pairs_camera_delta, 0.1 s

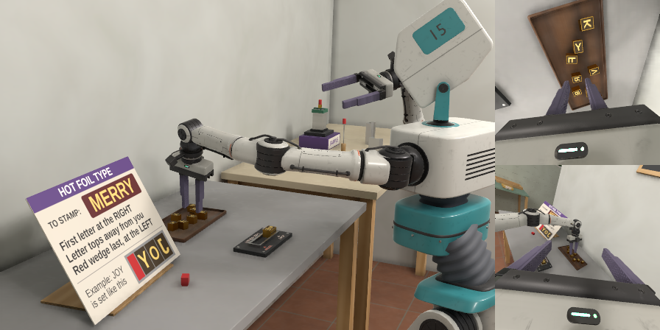R 273 -215 1949, -93 28 -24, -35 -47 81, 128. L -171 125 1947, -3 87 50, -87 -27 42, 39. Base. Camera 644, 1 -97 -23

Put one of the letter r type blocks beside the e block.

R: position x=+0 y=+0 z=+0 | L: position x=+0 y=+3 z=+2 | base forward=+0 left=+0 turn_left=+0.0
